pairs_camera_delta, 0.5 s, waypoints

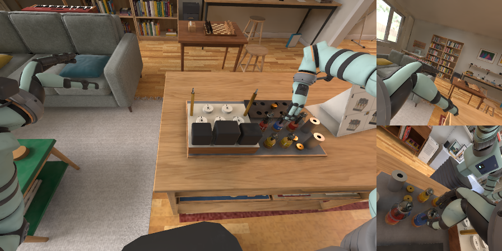R 381 -44 565, -3 63 78, -44 69 -58, 38, tips 13 14 105, 18 65 105, 4 65 105. L -234 -119 326, 61 -36 70, 67 71 -22, 81, tips 13 10 103, 18 -89 104, 3 -89 105. Base. Camera 513, 3 -62 -78

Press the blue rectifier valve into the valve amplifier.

R: position x=+0 y=+12 z=+16 rotation rx=+0.1 ry=+0.0 rz=+0.0 grip=-14 thumb thumb_x=+0 thumb_y=+5 thumb_z=+0 index index_x=+0 index_y=-9 index_z=+0 middle middle_x=+0 middle_y=-9 middle_z=+0 | L: position x=+0 y=+0 z=+0 rotation rx=+0.1 ry=+0.0 rz=+0.0 | base forward=+0 left=+0 turn_left=+0.0
